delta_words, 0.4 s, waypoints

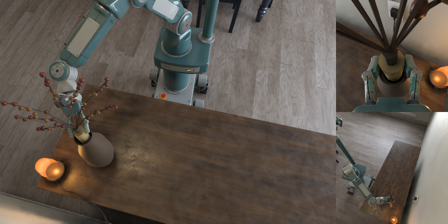R -300 693 274, 24 47 -85, -96 0 -27, 37. Base. Camera 979, -1 89 45, 100 2 0

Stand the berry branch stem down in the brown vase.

R down 20 tipnear 1 close 4 B500500500
